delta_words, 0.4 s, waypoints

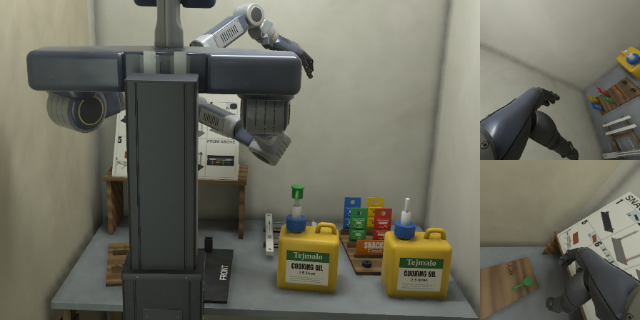R -236 576 1885, -5 100 -6, -74 0 67, 68, tips 15 5 124, 24 88 125, 7 88 126, -10 40 66, -22 39 60. L 158 277 1855, 9 93 36, -97 16 -17, 96, tips 15 12 123, 21 -106 124, 4 -106 125, -13 -107 122, -28 -104 102. Base. Camera 859, 1 28 96, 100 -2 0

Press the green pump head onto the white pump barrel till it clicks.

R left 49 down 17 tipaway 4 ccw 10 tipright 3 open 1t500500500m500500500r500500500l501500500 L right 0 B500500500
